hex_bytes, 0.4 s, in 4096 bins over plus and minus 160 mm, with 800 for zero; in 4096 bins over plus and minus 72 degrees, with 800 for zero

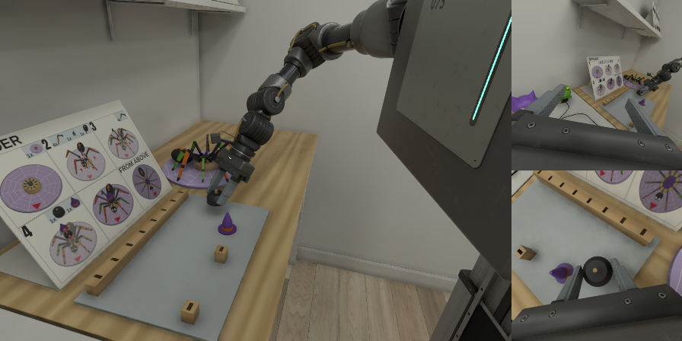R -83 424 702, -47 82 -33, -57 0 82, 51. L -223 180 87, -45 15 88, 89 4 44, 110. Base. Camera 485, 2 44 90, 100 -5 0

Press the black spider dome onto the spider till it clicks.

8F9B664AD6AC8059E0A46800800800800800800000800800800
